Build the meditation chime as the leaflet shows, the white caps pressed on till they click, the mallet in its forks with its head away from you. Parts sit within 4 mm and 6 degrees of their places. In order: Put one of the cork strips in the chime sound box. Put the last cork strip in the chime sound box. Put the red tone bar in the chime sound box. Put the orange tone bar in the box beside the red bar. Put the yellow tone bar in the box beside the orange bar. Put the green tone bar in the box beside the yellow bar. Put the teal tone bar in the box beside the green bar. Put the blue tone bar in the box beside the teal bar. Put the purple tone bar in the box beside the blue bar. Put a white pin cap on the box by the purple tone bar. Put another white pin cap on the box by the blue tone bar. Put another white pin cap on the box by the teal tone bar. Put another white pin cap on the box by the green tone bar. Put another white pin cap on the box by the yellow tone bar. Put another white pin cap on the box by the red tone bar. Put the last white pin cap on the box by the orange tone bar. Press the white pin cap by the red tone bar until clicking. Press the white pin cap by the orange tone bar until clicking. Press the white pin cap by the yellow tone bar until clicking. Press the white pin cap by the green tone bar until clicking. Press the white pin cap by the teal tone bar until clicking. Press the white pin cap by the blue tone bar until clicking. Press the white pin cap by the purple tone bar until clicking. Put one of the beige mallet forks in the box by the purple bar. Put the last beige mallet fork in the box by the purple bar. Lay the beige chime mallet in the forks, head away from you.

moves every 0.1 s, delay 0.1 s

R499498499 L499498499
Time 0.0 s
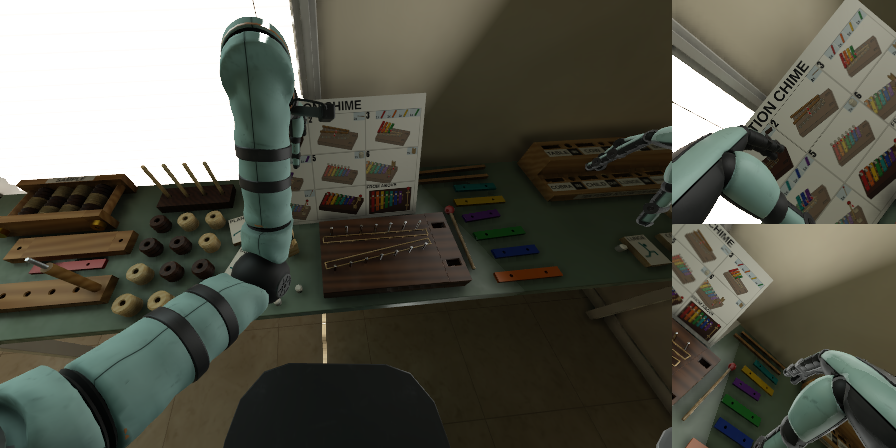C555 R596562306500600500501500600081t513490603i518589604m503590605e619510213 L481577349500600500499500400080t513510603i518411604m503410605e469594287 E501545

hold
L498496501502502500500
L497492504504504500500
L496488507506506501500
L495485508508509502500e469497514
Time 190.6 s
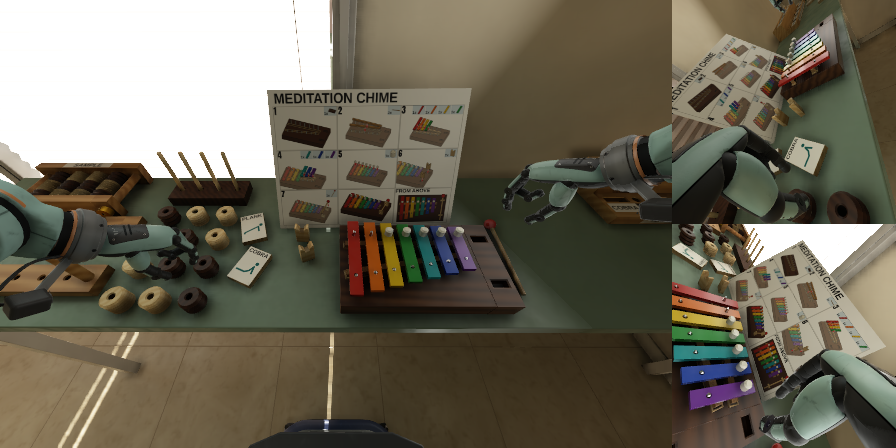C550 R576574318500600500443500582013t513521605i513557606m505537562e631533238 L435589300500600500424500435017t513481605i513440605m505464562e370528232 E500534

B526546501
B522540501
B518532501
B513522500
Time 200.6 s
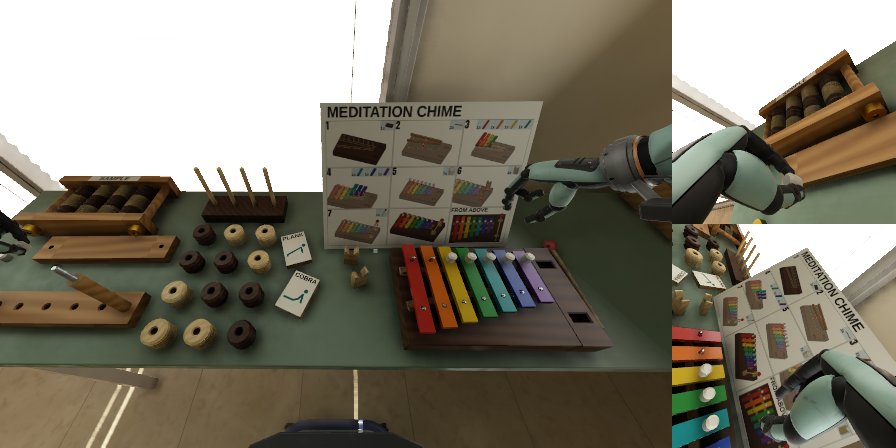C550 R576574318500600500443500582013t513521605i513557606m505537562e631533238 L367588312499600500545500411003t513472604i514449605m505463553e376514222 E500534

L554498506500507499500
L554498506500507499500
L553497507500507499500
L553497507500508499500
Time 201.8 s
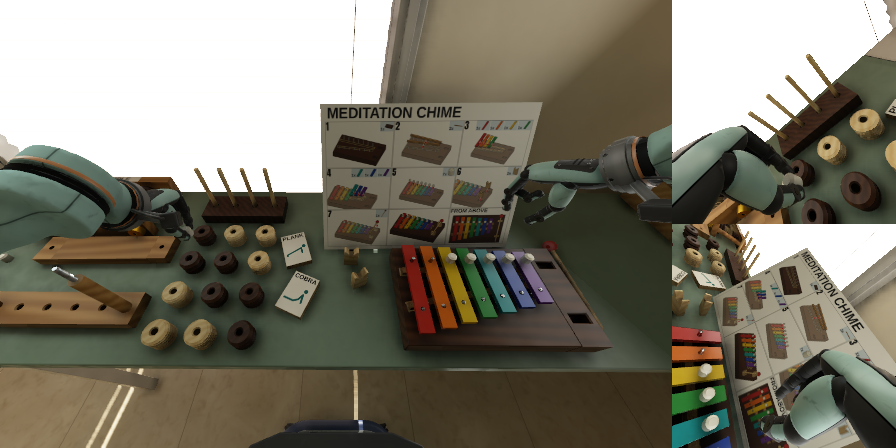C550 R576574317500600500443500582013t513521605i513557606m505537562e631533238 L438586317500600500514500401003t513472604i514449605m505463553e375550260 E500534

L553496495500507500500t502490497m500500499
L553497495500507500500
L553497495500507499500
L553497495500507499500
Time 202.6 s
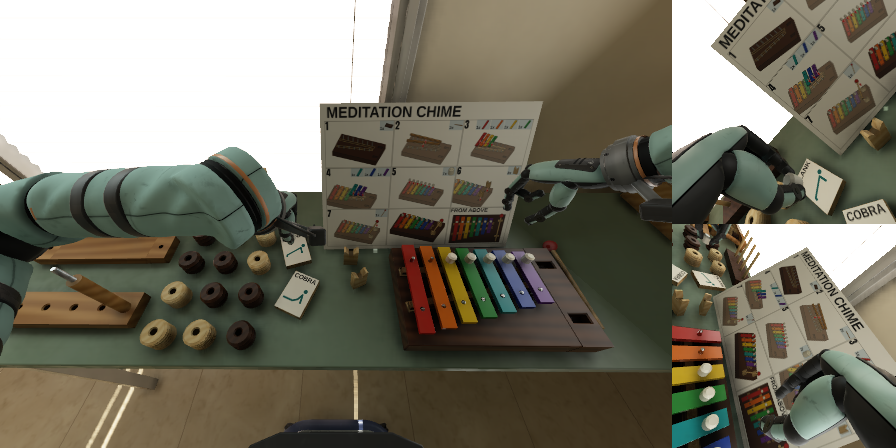C550 R576574317500600500443500582013t513521605i513557606m505537562e630533237 L486584314500600500493500400003t514472605i514449605m505463552e410552293 E500534

L552497495500507499500e548503517
L552497495500507499500e548503513
L552497496501507499500e549505509
L552497496501507499500e548506505
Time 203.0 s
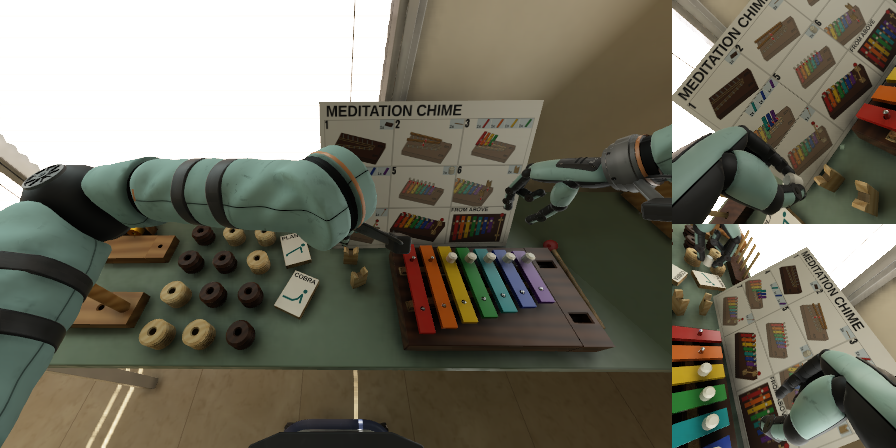C550 R576574317500600500443500582013t513521605i513557606m505537562e630532237 L513584312499600500481500402003t514472605i514449605m505463552e433552299 E500534

L552497495500507499500e548507501
L550501495500506499500e546510498
L548509496500504499500e544514494
L536516498
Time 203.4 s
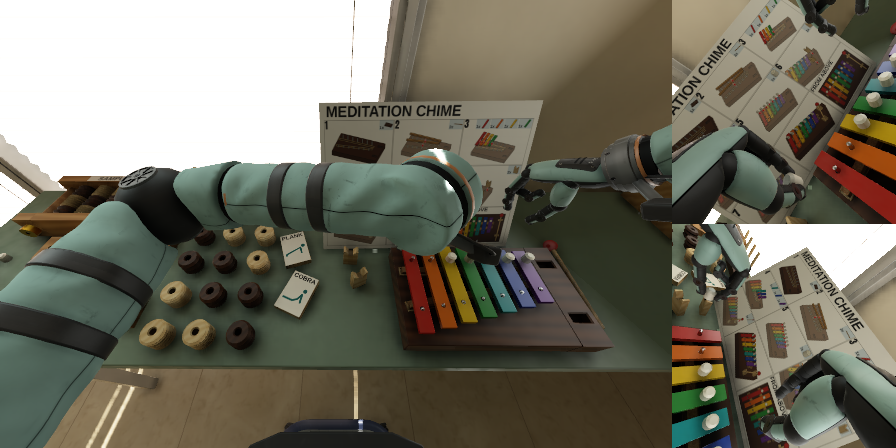C550 R576574317500600500443500582013t513521605i513557606m505537562e630532238 L533586310498600500474499403003t514472605i514449605m505463552e454555298 E500534

L516522499
L502519499
L498508500
L498501500500501499500
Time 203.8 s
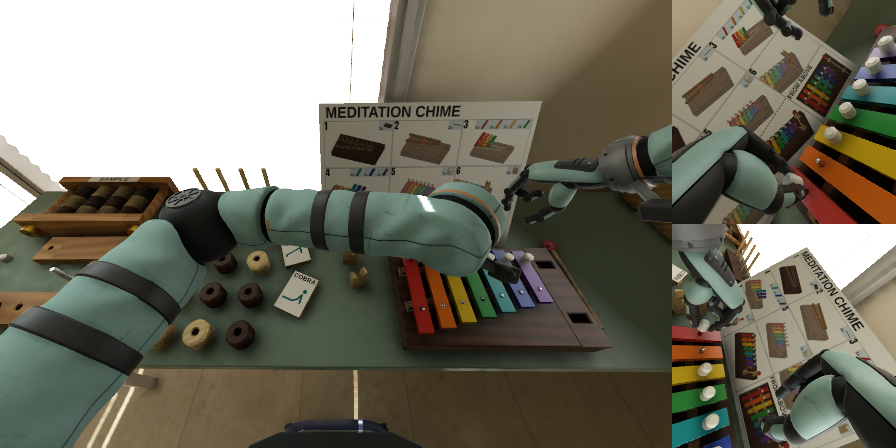C550 R575574317500600500443500582013t513521605i513557606m505537562e630533238 L537593310499600500474500404003t514472605i514449605m505463552e458560297 E500534

L499499499
hold
L498499499501499500500
L497501500502499500500
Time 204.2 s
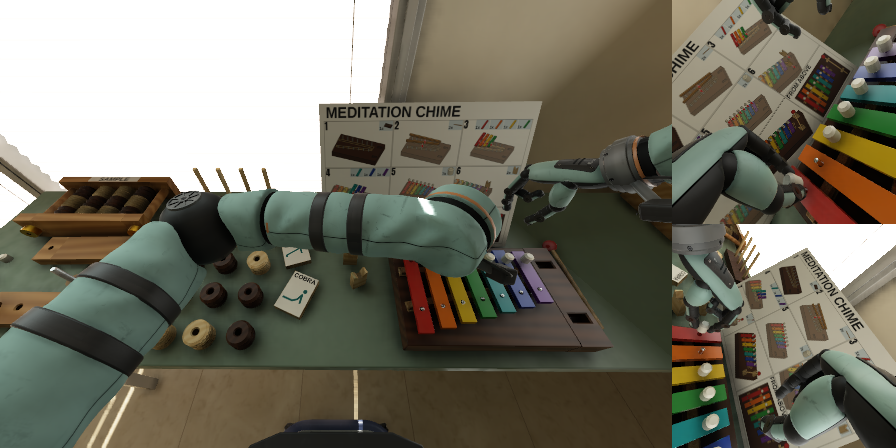C550 R576574317500600500443500582013t513521605i513557606m505537562e630533238 L537594310500600500473500404003t514472605i514449605m505463552e457561297 E500534

L497502500
L497503499
L498503499
L499503499
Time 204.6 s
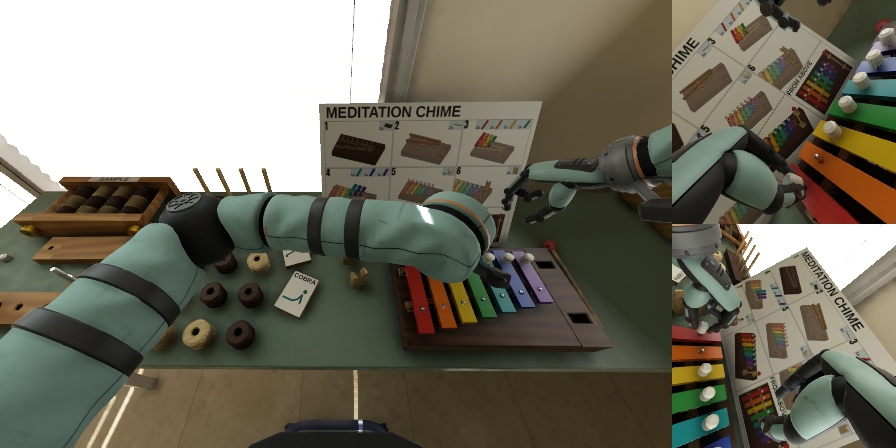C550 R576574317500600500443500582013t513521605i513557606m505537562e630533238 L537596311500600502474501404003t514472605i514449605m505463552e456562297 E500534

L499504499
L499504499
L499502498
L499500498
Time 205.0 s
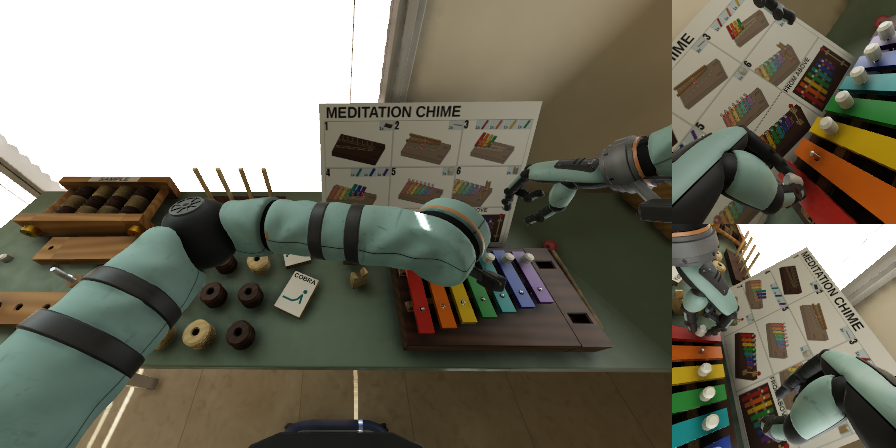C550 R576574317500600500443500582013t513521605i513557606m505537562e630533238 L536598311500600502474501404003t514472605i514449605m505463552e456563297 E500534

hold
hold
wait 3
L498499499t500490497i501511496
hold
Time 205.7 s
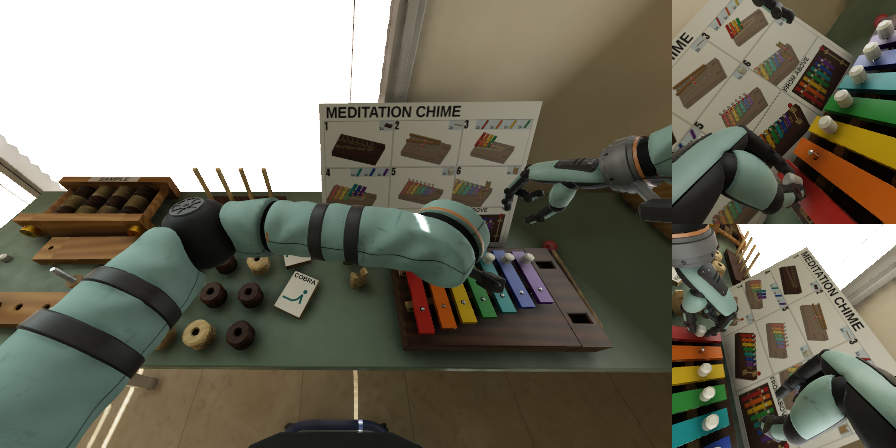C550 R576574317500600500443500582013t513521605i513557606m505537562e630533238 L536598311500600502474501404003t514472605i514449605m505463552e456563297 E500534

hold
Lt499491497i501509497
L498499498t500496499i501504499
Lt500501500i500499500
Lt500502500
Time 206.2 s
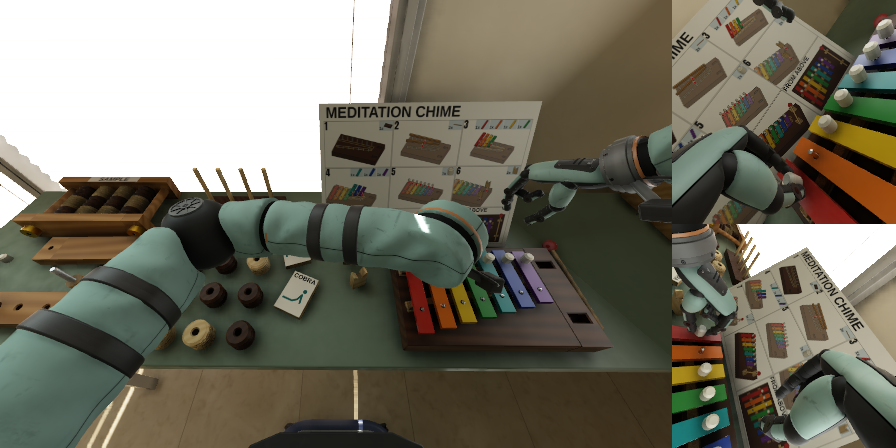C550 R576574317500600500443500582013t513521605i513557606m505537562e630533238 L536598310500600502474501404004t514472604i513448606m505463552e456563297 E500534

Lt500503500i500499500
L499498499t500503500i500499500
L499495499t500505500i500496500m500500501
L499491499t500507500i500493499m500500502
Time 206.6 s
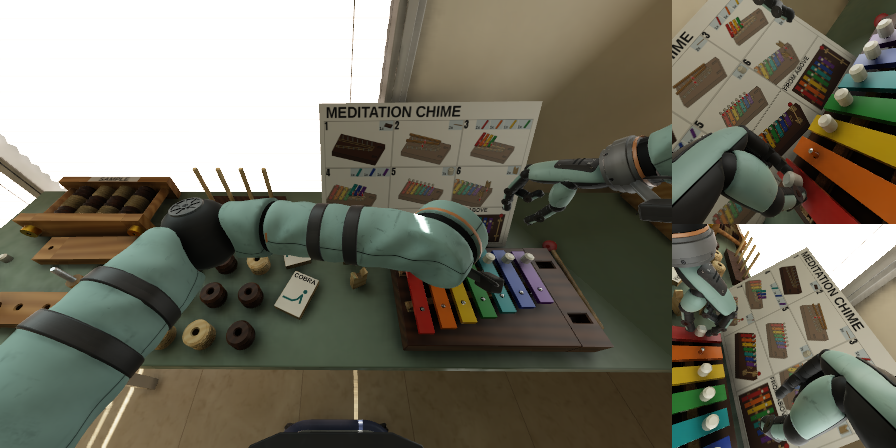C550 R576574317500600500443500582013t513521605i513557606m505537562e630533238 L536598310500600501474501404009t514476605i513446606m505463553e456563297 E500534

L499486499t499505500i500494500m500501506
L497483499i500497500m500500506
L487482498m500500505
L475482497m500500505
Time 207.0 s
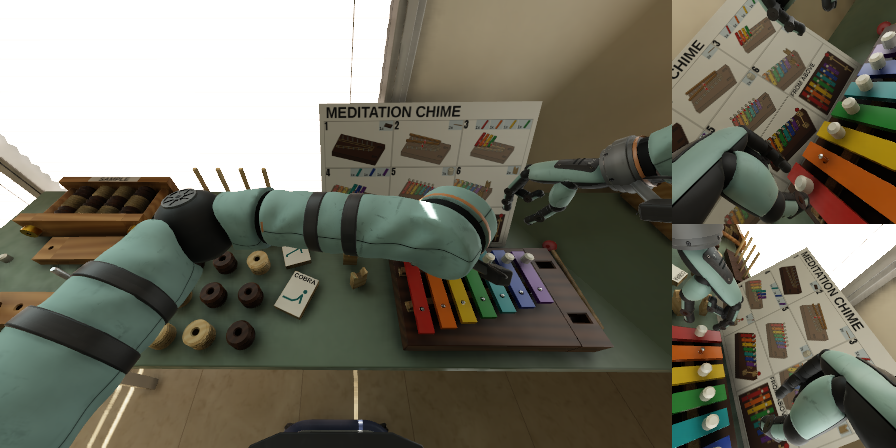C550 R576575317500600500443500582013t513521605i513557606m505537562e630533238 L534591310500600502474501404016t513480604i513440605m505463559e454559298 E500534

L462486496m500500502
L452489495m500500502e456498503
L447491495m500500501e452500500
L446492495e450498497
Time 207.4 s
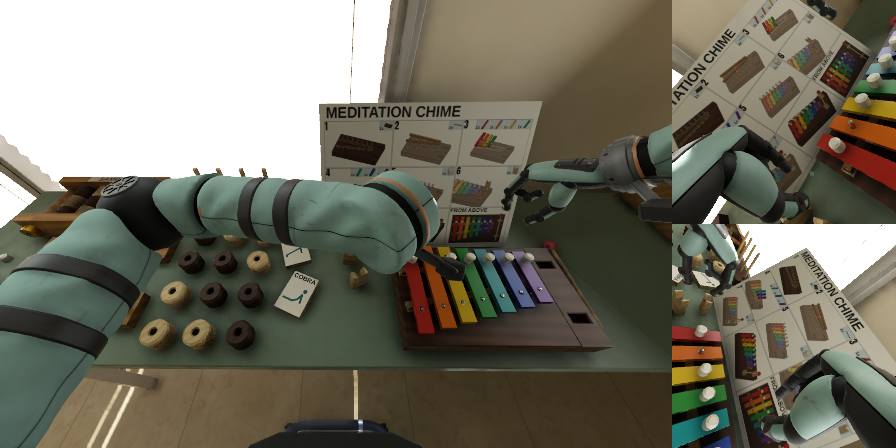C550 R576574317500600500443500582013t513521605i513557606m505537562e630533238 L515586309500600502473502404016t513481605i513440605m505463561e436556299 E500534

L447492495e449497492
L447492495e449498487
L447492496e448500483
L447493498e448503478
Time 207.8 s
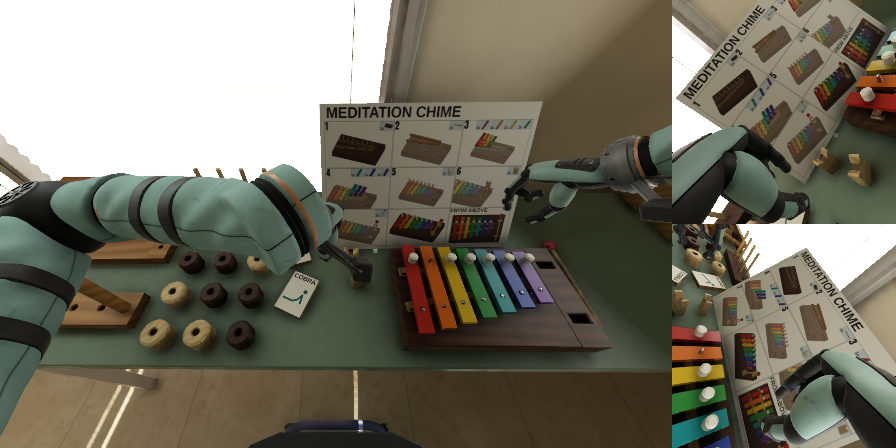C550 R576574317500600500443500582013t513521605i513557606m505537562e630532238 L492583307500600502473502404016t513481605i513440605m505463562e412555294 E500534

L447492503e449504473
L447492506e450505468
L448493509e455506465
L449492513e460505463
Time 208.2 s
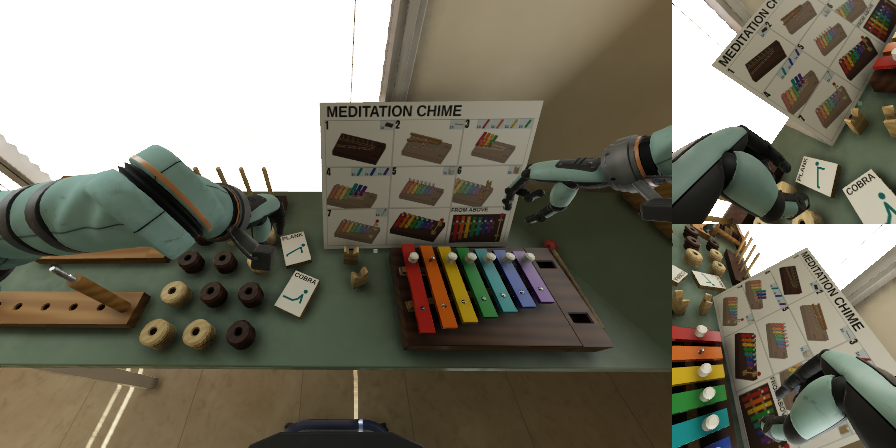C550 R576574317500600500443500582013t513521605i513557606m505537562e630532237 L469580310500600502473502404016t513481605i513440605m505463562e391557280 E500534

L450492515499499500500e465503463
L450493516e471502464
L451493517e476501466
L451493517500500501500e481499469
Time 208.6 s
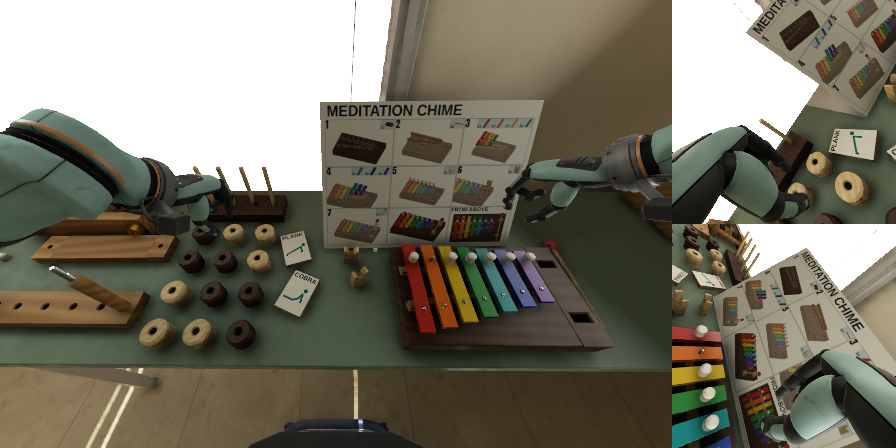C550 R576574317500600500443500582013t513521605i513557606m505537562e630532237 L447577317501600500474501403016t513481605i513440605m505463562e377557263 E500534

L451495516e485500472
L452499516e488503476
L459511514e492510481
L468524511e495518485
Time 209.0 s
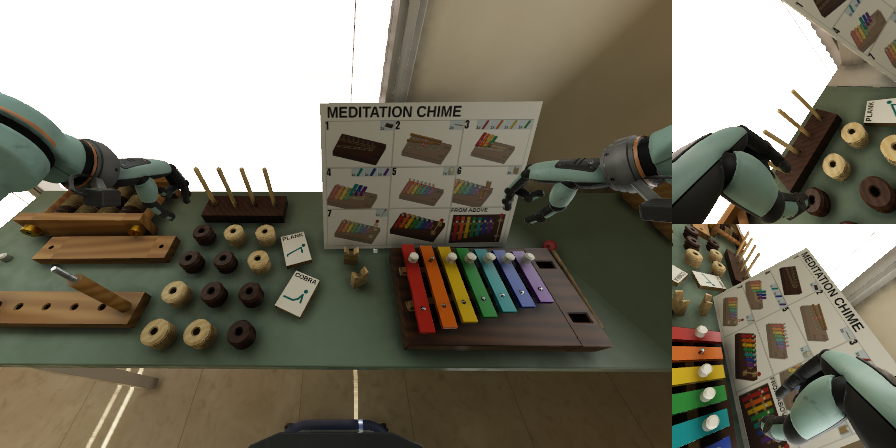C550 R576574317500600500443500582013t513521605i513557606m505537562e631533238 L426579325501600500474500404016t513481605i513440605m505463562e371559252 E500534

L482528505e499520491
L495525500
L500514498
hold
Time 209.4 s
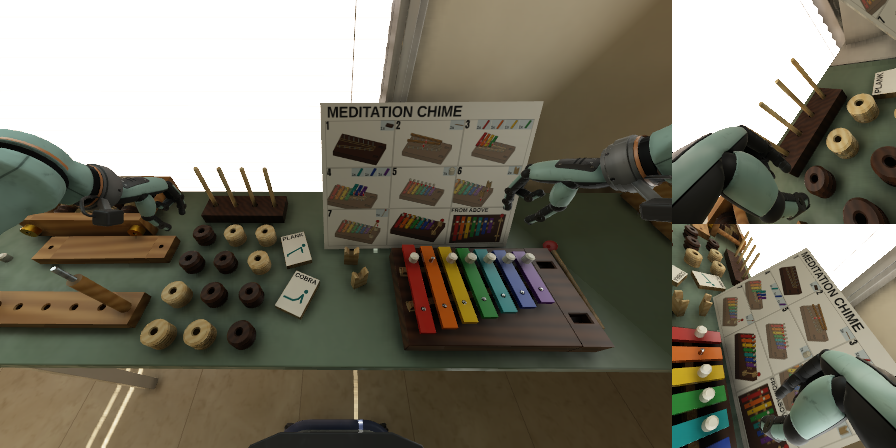C550 R576574317500600500443500582013t513521605i513557606m505537562e631533238 L422589326500600500474500403016t513481605i513440605m505463562e370565248 E500534

hold
hold
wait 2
L501498500
hold
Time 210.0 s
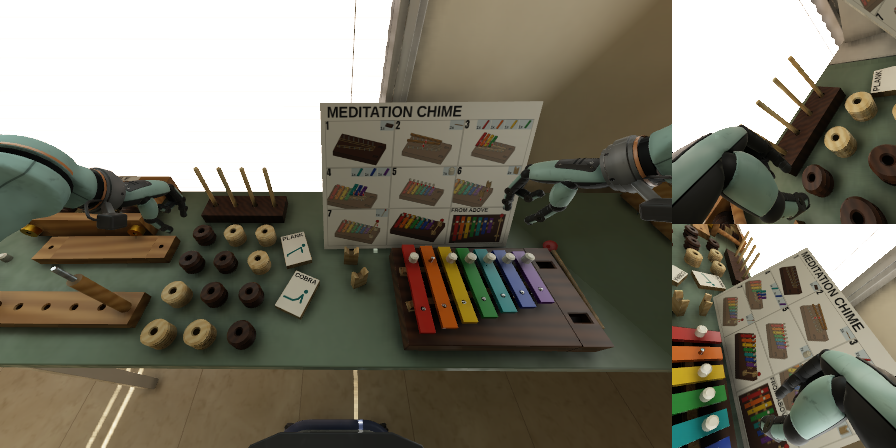C550 R576574317500600500443500582013t513521605i513557606m505537562e631533238 L422589326500600500474500403016t513481605i513440605m505463562e370565248 E500534

hold
hold
B499504500
B496516499
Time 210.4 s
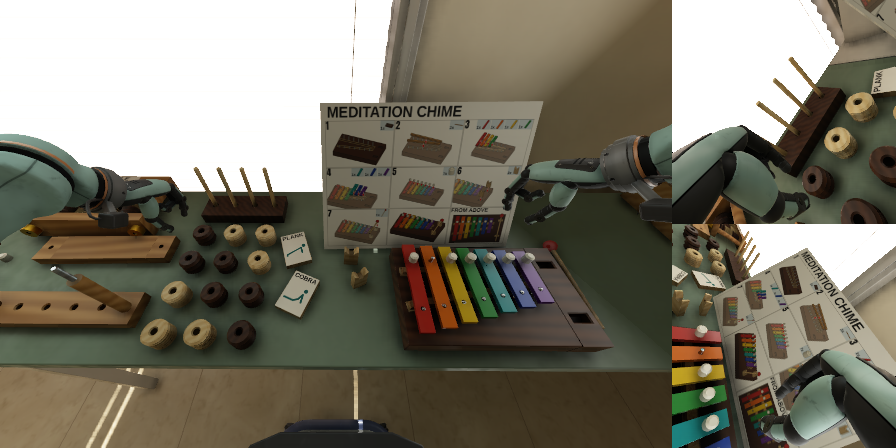C550 R576575317500600500443500582013t513521605i513557606m505537562e630533238 L422589326499600500474500403016t513481605i513440605m505463562e370565248 E500534

B493531499
B490543498
B489548498
B489547498
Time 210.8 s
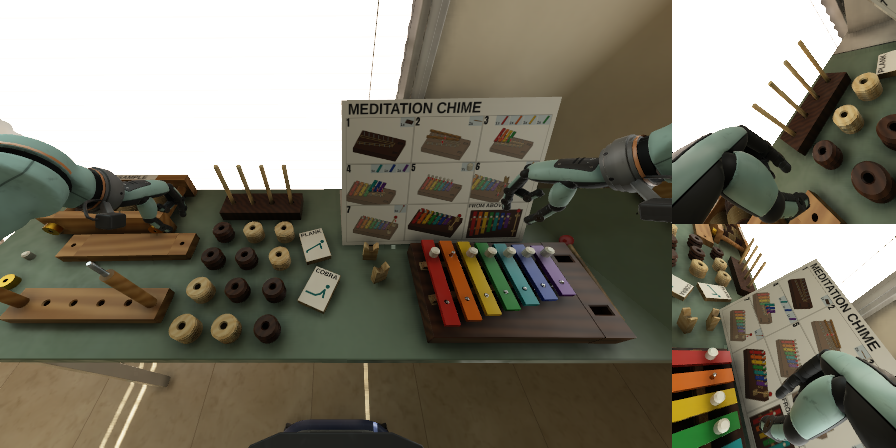C550 R575574317500600500443500582013t513521605i513557606m505537562e631533238 L421589326500600500474500403016t513481605i513440605m505463562e371565248 E500534

B490539499
B494525499
B498510500
hold
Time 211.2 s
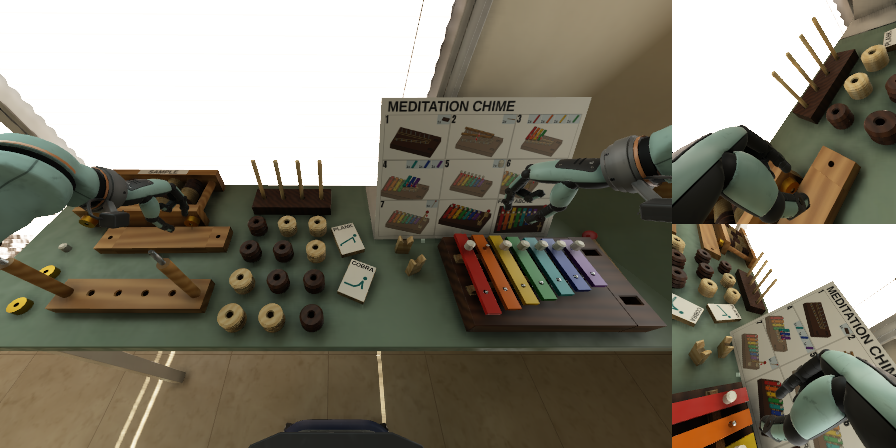C550 R577574318500600500443500582013t513521605i513557606m505537562e632533238 L423590327500600500474500403016t513481605i513440605m505463562e372565249 E500534

hold
hold
hold
hold
